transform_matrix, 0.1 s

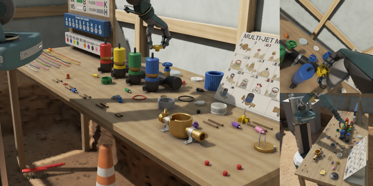R 571 337 209, 0 0 -100, 85 53 0, 38, tips 15 19 124, 24 72 125, 6 72 125. Base. Camera 628 -1164 504, -8 94 -32, 100 9 1
matrix: -0.532 0.847 0.004 0.571 0.847 0.532 0.000 0.337 -0.002 0.003 -1.000 0.209; gripper: 0.038; thumb: 0.015 0.019 0.124; index: 0.024 0.072 0.125; middle: 0.006 0.072 0.125
base: 0.000 0.000 0.000

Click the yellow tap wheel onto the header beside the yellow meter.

matrix: -0.617 0.787 0.004 0.543 0.787 0.617 0.001 0.399 -0.002 0.003 -1.000 0.216; gripper: 0.023; thumb: 0.016 0.035 0.121; index: 0.023 0.064 0.124; middle: 0.006 0.064 0.122
